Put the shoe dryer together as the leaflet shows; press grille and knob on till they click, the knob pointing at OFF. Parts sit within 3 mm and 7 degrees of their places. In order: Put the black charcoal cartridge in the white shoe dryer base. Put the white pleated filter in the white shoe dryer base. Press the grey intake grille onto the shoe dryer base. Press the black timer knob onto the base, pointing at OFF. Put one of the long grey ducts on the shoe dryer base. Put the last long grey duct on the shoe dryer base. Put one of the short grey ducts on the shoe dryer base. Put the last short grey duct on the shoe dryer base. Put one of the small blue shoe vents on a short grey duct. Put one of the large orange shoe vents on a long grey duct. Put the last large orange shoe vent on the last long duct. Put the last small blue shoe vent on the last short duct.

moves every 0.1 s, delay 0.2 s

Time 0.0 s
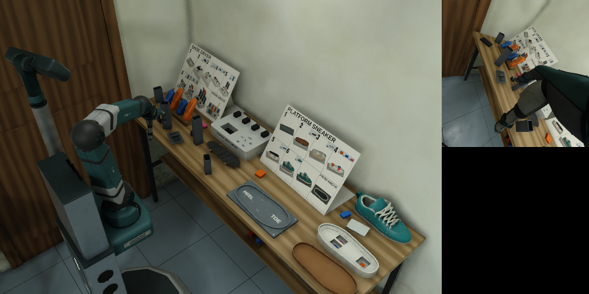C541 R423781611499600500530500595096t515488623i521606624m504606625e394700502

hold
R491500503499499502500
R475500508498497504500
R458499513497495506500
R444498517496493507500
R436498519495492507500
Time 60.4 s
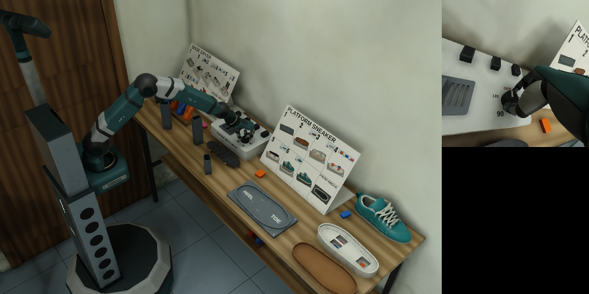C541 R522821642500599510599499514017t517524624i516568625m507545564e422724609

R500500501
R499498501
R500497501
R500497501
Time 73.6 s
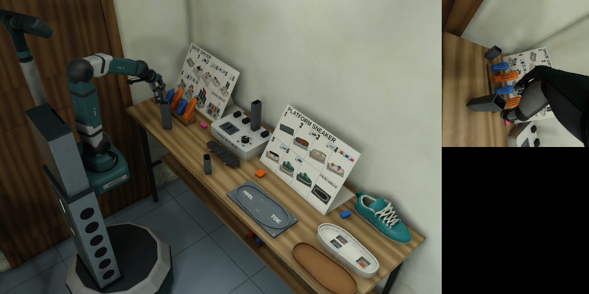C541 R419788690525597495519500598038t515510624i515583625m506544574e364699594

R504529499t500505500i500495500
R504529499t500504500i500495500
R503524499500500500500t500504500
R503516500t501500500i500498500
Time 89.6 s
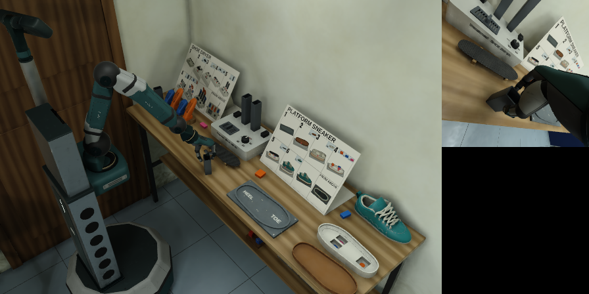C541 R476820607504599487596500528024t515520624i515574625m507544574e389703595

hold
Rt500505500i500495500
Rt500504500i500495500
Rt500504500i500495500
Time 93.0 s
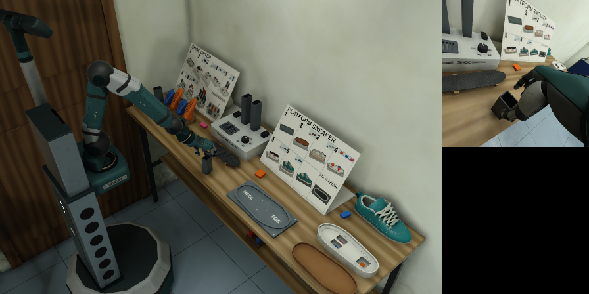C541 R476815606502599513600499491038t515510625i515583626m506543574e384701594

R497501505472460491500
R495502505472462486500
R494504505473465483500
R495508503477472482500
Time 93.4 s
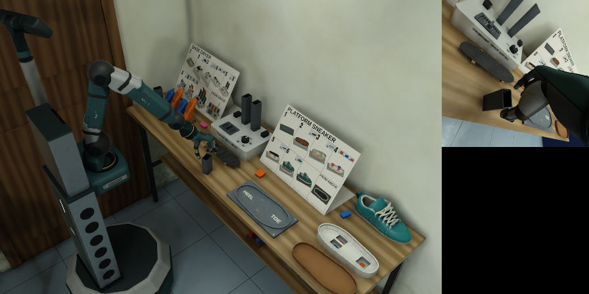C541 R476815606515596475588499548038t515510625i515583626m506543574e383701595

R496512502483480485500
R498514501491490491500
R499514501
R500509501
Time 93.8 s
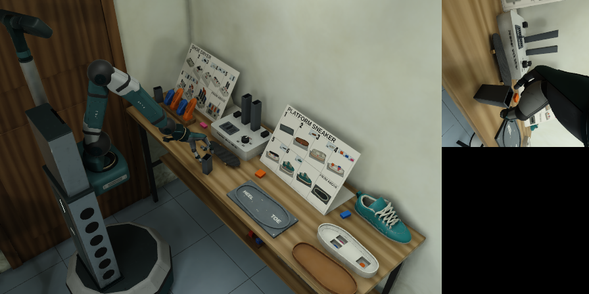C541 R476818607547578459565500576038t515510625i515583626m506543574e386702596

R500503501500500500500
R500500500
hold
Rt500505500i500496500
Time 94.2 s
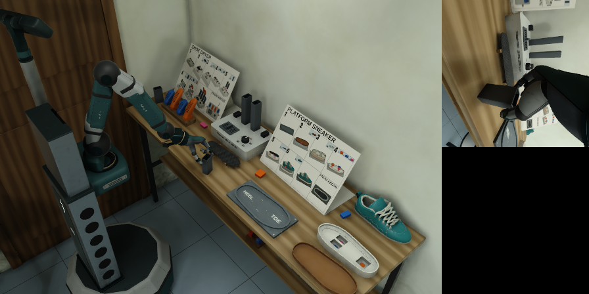C541 R476821607549577459564500577038t515510625i515583626m506543574e388703596

hold
Rt500505500i500496500
Rt500504500i500495500
Rt500504500i500495500
Rt500504500i500494500
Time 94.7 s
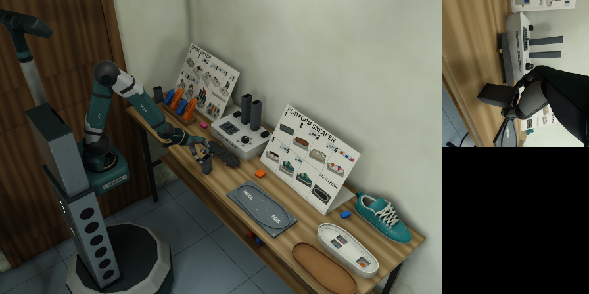C541 R476821607549577459564500577031t516515625i515579626m506543574e388703596

Rt500504500i500494500
Rt500502499i500496499
R500500500501501501500i500497499m500500498
R501499500504505505500
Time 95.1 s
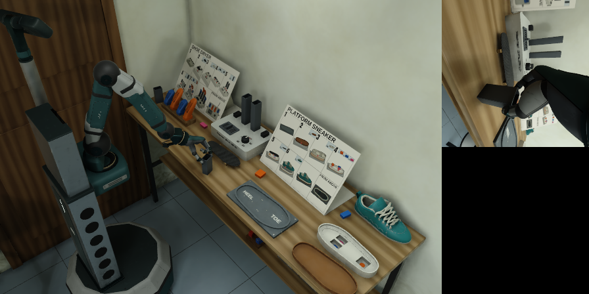C541 R476821607549577459564500577026t516517625i515574626m506543574e388703596

R503499499509510509500m500500497
R504499499514516513500
R504499498518522515500
R504498498519524514500
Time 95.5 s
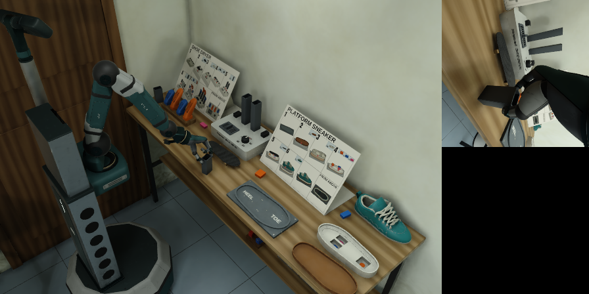C541 R476821607534587464574499568026t515517624i515574625m506543571e388702596

R503499497518524511500
R502499498514520508500
R502499498510514505500
R501500499505507502500
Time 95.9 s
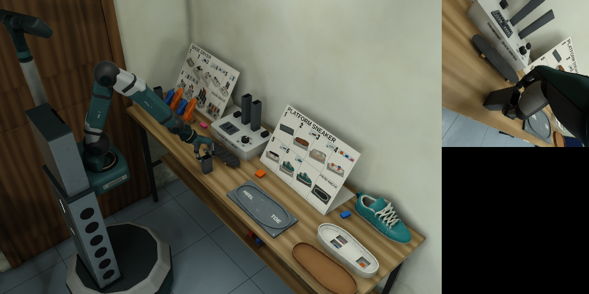C541 R476821607509598480592500540026t515517624i515574625m506543571e389703595

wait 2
R500500499500500500500
Rt500505500i500497500
Rt500511499i501491499m500501499
R500498501t501517497i502483496m500500497
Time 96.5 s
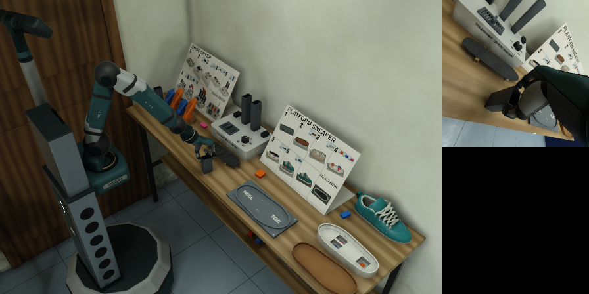C541 R477821607506598484594500534026t515517624i515574625m506543571e389703595

R502486502t501519496i502480495
R507472504500499500500t501520496i502479495m501500497
R520463513500497500500m501500497
R534463523500496500500m500500497
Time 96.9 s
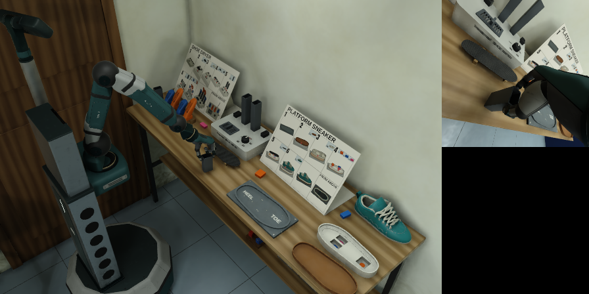C541 R478815608506598484594500534024t515519624i515573625m506543568e386702595

R545469531500495500500m500500497
R550475535500494500500
R552481537500494500500
R553485538500495499500i503481495m500501499
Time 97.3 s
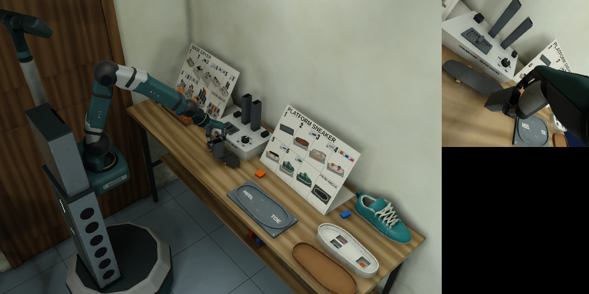C541 R494802619507598484591500541024t515519624i514573625m507543564e392704597

R553488538501496499500
R554490537501496499500
R555493537500496499500
R555495536500496499500
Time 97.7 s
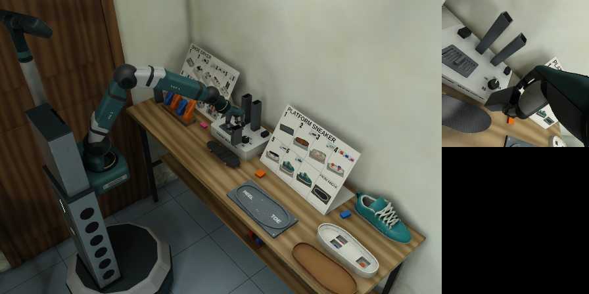C541 R516796634507599485588501547025t515519624i515573625m507544563e409713604

R554498534
R551501530501498498500
R541506523
R528509516
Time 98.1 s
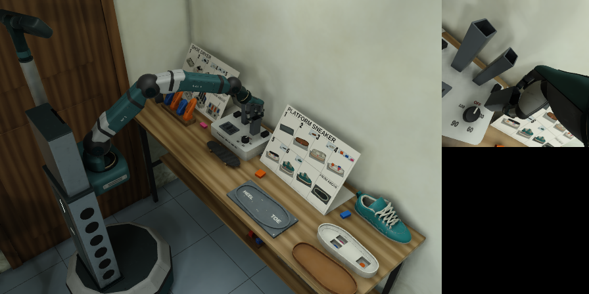C541 R539795647508598485586501550025t515519624i515573625m507544563e427731612

R514506508500499499500
hold
hold
hold
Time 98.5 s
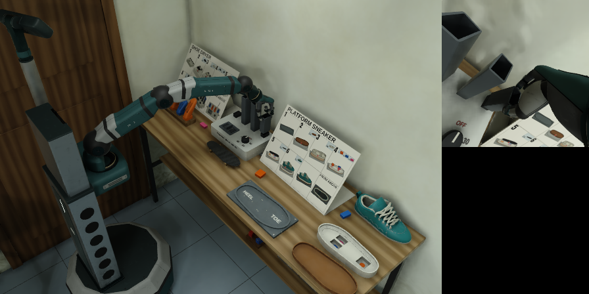C541 R546797652509598485586500552025t515519624i515573625m507544563e434743615

hold
hold
R500500500
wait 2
R501502501
R502505501499499501500
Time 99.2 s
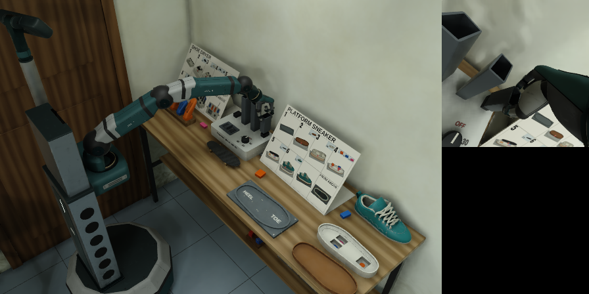C541 R546797652509598485586500552025t515519624i515573625m507544563e434742615

R501507501
R501506500
R499506500
R500508500
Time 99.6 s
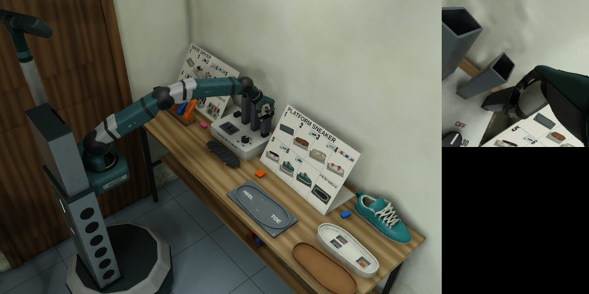C541 R547800652509598484585501552025t515519624i515573625m507544563e435744615

R500510501
R499511501
R499511501
R499509501
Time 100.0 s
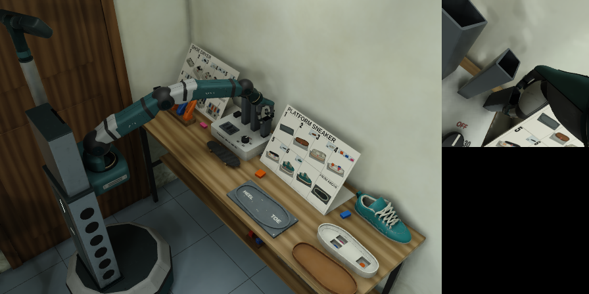C541 R546803652509598484585501552025t515519624i515573625m507544563e435745615

R499505501
hold
R500502500
hold
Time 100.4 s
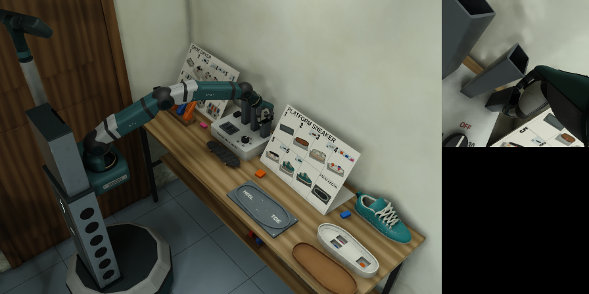C541 R546806652509598484585501552025t515519624i515572625m507544563e435745615

R500501500t501516497i502486497
Rt500505499i501495499
R500500500t500499500i500501500
Rt500497500i500503500
R500498500t500495500i500504500
R500490500t500492500i500509500m500499505
R500479500t500494500i500507500m500500506
R498468501t500497500m500500506
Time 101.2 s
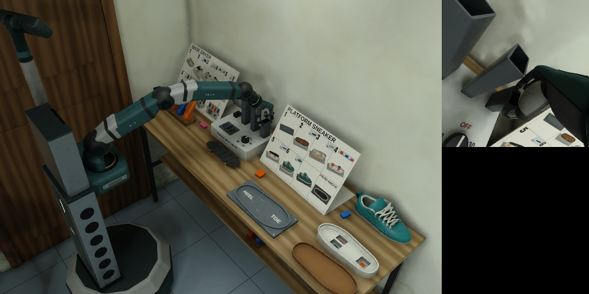C541 R546804652509598484585501552034t515513624i515579625m507544564e435744615

R495460504501500500500m500500506
R485454510503502500500t500501500m500500505
R474453517505503500500
R462459524507504500500
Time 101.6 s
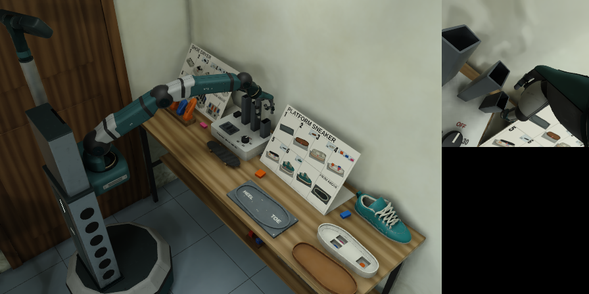C541 R543789654509599486586500551038t515510624i515583625m507544573e432740615

R454469530509504501500
R450481533510505502500
R447489534510504502500
R446496535510503502500
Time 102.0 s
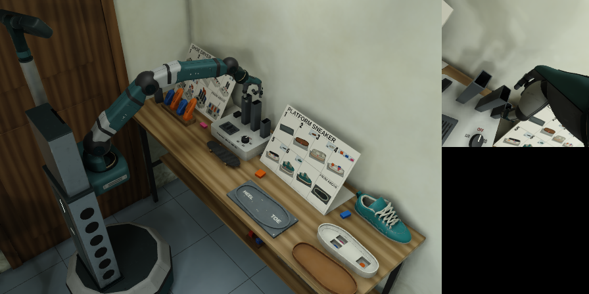C541 R526776666508600498589494546038t515511624i515583625m507544574e417722615

R446500536510503502500
R446504537510502503500
R447507536510501504500
R446509536510501504500
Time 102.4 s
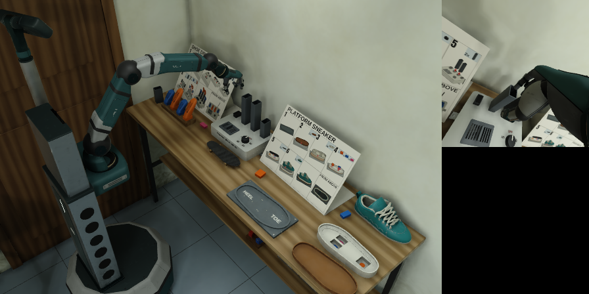C541 R504775680505599512591490541038t515511624i515583625m507544574e401711614

R446511536510500504500
R447512536509499504500
R447514536509499505500
R447515536509498505500
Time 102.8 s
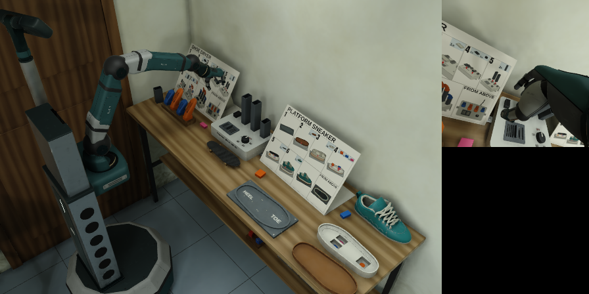C541 R482780695501597526591489539038t515511624i515583625m507544574e391706614

R447516536508498505500
R447517536508497505500
R447517536508497506500
R447517536508497506500
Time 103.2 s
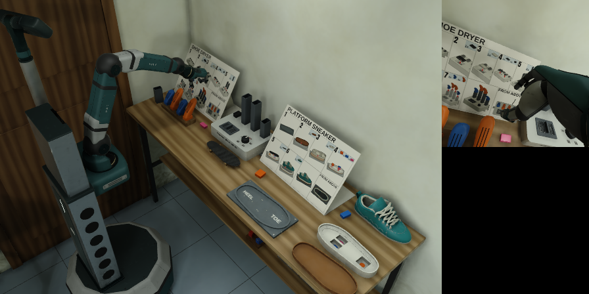C541 R460786709493593537591491541038t515511624i515583625m507544574e385705616

R447518536507497506500
R448519535507496506500
R448519535507496506500
R447519536506496507500
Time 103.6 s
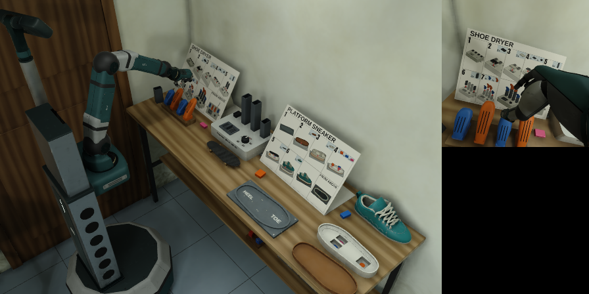C541 R439793724484588545590494544038t515511624i515583625m507544574e382706621

R447519536506496507500
R450519534505495506500
R454519531504495505500
R464517525503496504500
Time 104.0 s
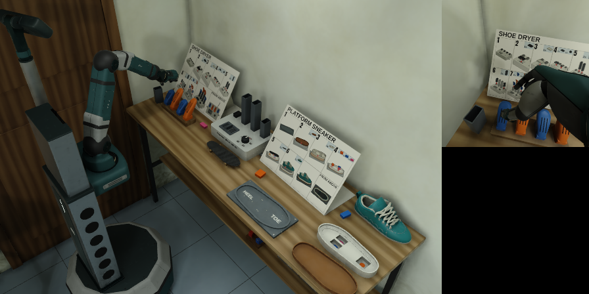C541 R418801738473582551587498549038t515511624i515583625m507544574e379709629

R475513518503498503500
R487508509
R495503503
R499500500500500500500
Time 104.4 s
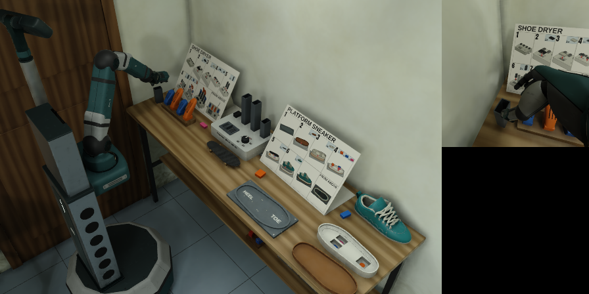C541 R407807746468579553585500552038t515511624i515583625m507544574e378712636

hold
hold
R500500500
R499506502501501501500
R497516504504502502500
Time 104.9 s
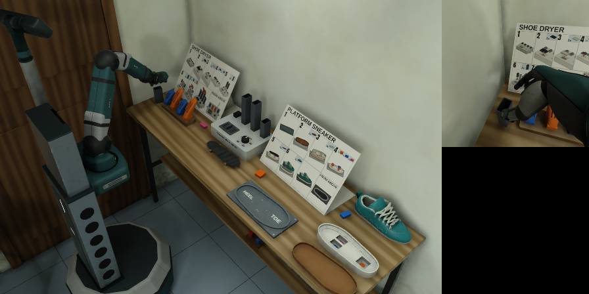C541 R407807746468579553585500552038t515511624i515583625m507544574e378712636

R496525507505502503500
R495529508504501502500
R496525508
R497519506
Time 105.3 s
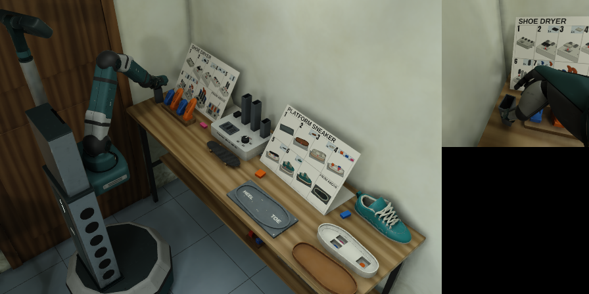C541 R405815748467575557586500551038t515511624i515583625m507544574e379717642

R498512503
R499505501500500500500
hold
hold
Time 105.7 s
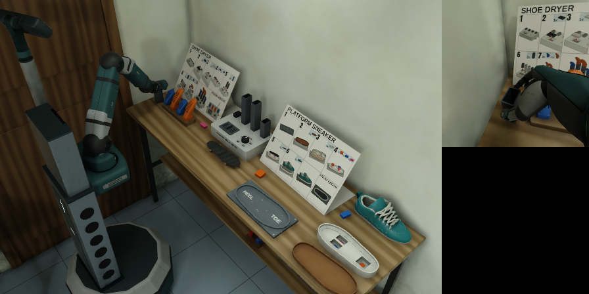C541 R404821750466574558586500551038t515511624i515583625m507544574e380720646

Rt500505500i500494500
hold
Ri500495500
Rt500504500i500495500
Ri500495500
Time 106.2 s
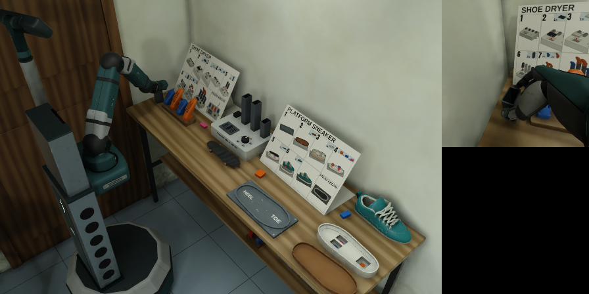C541 R404821750466574557586500551031t515515624i515578625m507544574e380720645

Rt500504500i500495500
Rt501500500i500499500
Rt501502500i501498500m500500499
R500500500499499499500t501503500i501497500m500500498
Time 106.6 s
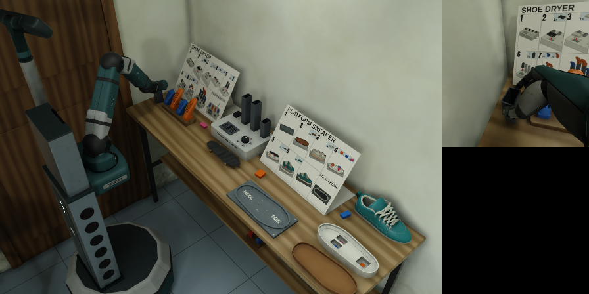C541 R404821750466574557586500551027t515517624i515574625m507544574e380720645

R500499501494496496500t500503500
R500499502489491493500t500503500m500500498
R499498504484485488500
R499498505481480484500
R498499505481476482500
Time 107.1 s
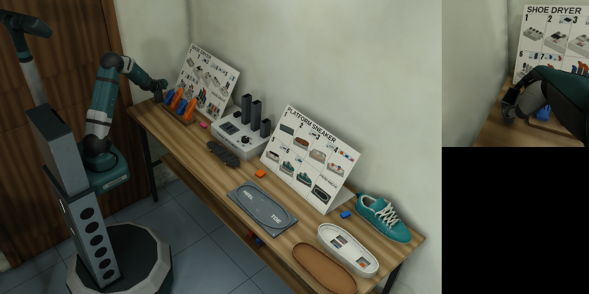C541 R404821750467582546581500558027t515517625i516574626m507544571e380720645

R498499504483474482500
R497499503486472481500
R497499503489471481500
R496500502491472481500
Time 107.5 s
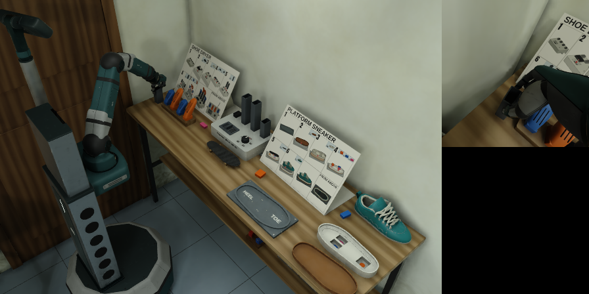C541 R404821751481597514556500583027t515517625i516574626m507544571e380722648

R497500502494474483500
R497500501496480486500
R498500500498486490500
R498500500499492495500
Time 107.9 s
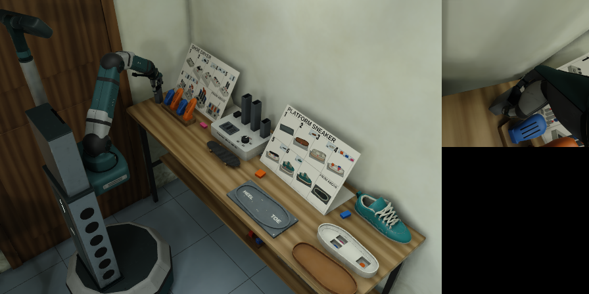C541 R404821751504600499521500598027t515517625i516574626m507544571e379723649

R499500500
hold
hold
R500500500500500500500t500508499i500493499
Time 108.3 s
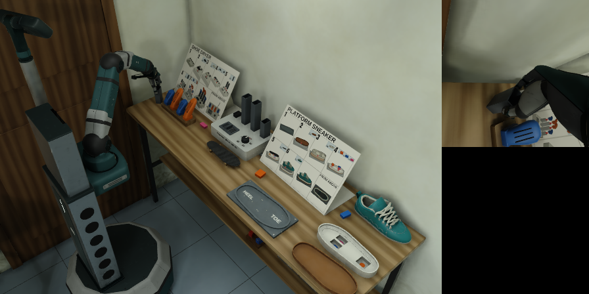C541 R404821751511599499511500599027t515517625i516574626m507544571e378723649

R500498500t500515497i501486497m500500498
R501485500t501521495i502480495m500500497
R503468498m500500497
R509452494500502500500t502520496i503479495m500500497
R516444489500504500500m500500497
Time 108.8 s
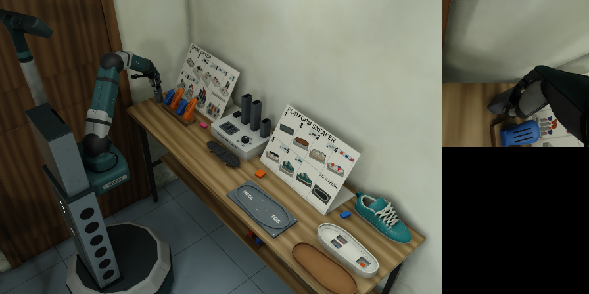C541 R404817751511599498511500599024t515519624i515573625m507544568e378721647

R527445482500506500500t501520496m500500497
R536451475500507500500
R543461468500509500500m500501498
R547470464500510500500
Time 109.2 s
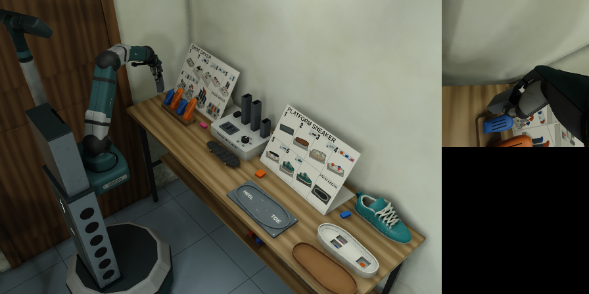C541 R412795745511599498517500598024t515519624i516573626m507544565e379713637

R551479461499511500500
R554486460499512500500
R556492460499512500500
R557496460500512500500
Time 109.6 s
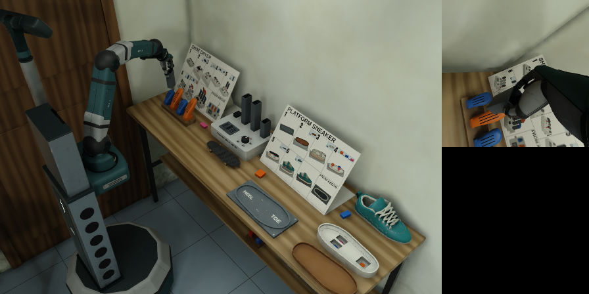C541 R431784731511599497532500595025t514519624i516573626m507545563e382708627

R557500460500513500500
R558503461500513500500t503521496m500500499
R560506463500512500500
R561508464499512499500
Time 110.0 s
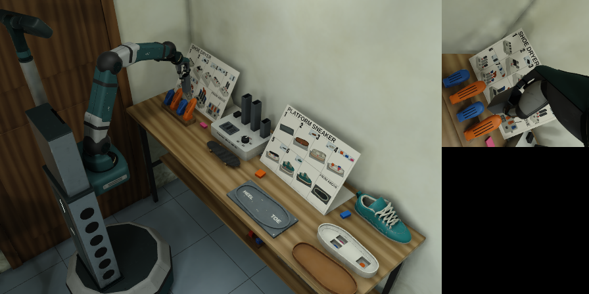C541 R453782715509599495548500587025t514519624i516573626m507545563e387708622

R562510467500511499500
R562511469500511499500
R564513473500511500500
R564515477500510500500
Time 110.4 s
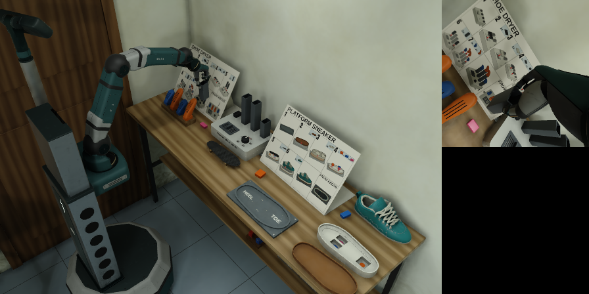C541 R477786702509599493562500578025t515519625i516573626m507545562e397712622

R563517483500508499500
R558519489500506499500
R545520495500504499500
R530518500500502499500
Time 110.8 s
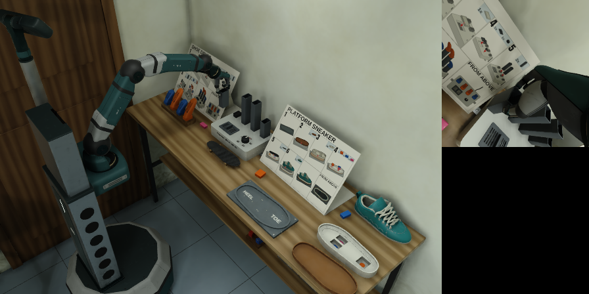C541 R502792694507599492572500569025t515519625i516573626m507545562e412723626

R515511501
hold
hold
R500500500
